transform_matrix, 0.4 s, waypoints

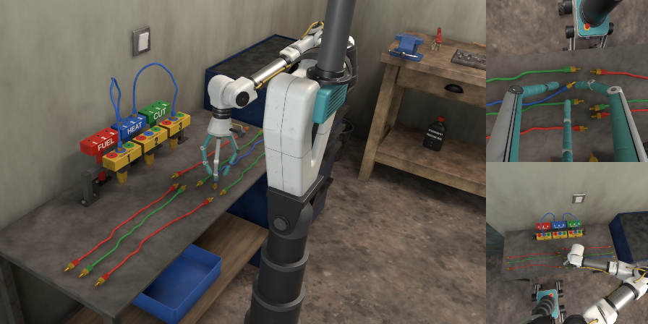R 366 -268 52, -5 11 -99, 59 81 6, 40, tips 0 -26 199, 23 13 200, -22 14 199. Base. Camera -290 876 929, 38 -76 -53, -87 -49 8
matrix: -0.809 0.586 -0.051 0.366 0.578 0.808 0.110 -0.268 0.106 0.060 -0.993 0.052; gripper: 0.040; thumb: 0.000 -0.026 0.199; index: 0.023 0.013 0.200; middle: -0.022 0.014 0.199
base: 0.000 0.000 0.000

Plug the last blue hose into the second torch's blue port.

matrix: -0.829 0.556 -0.055 0.368 0.549 0.829 0.107 -0.268 0.105 0.058 -0.993 0.040; gripper: 0.041; thumb: 0.000 -0.026 0.200; middle: -0.022 0.015 0.200
